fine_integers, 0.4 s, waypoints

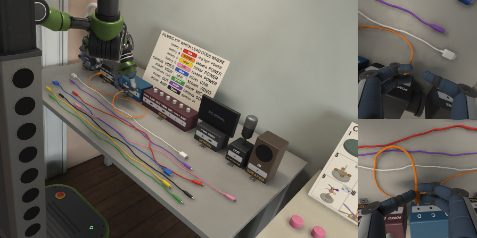R 370 -13 72, 0 7 -100, -8 99 7, 3, tips 0 -11 127, 12 9 130, -12 10 130. L 398 270 65, 1 -5 -100, -30 95 -5, 17, tips 0 17 129, 12 -17 131, -12 -17 131. Base. Camera -515 -981 742, 70 51 -50, 66 -73 18
37026,-1288,7194,-1244,31365,1075,338,0,-1078,12682,1151,922,13011,-1151,1019,13034,39785,26956,6502,4758,-31021,846,1694,0,1740,12945,1151,-1666,13079,-1151,-1661,13095,0,0,0

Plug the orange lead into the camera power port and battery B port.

37054,-925,7141,-1244,31364,1073,0,0,-58,12063,1151,-43,12425,-1152,26,12445,35319,28570,7344,12756,-28686,500,1685,0,1762,12956,1152,-1679,13071,-1151,-1673,13087,-11,-2,1
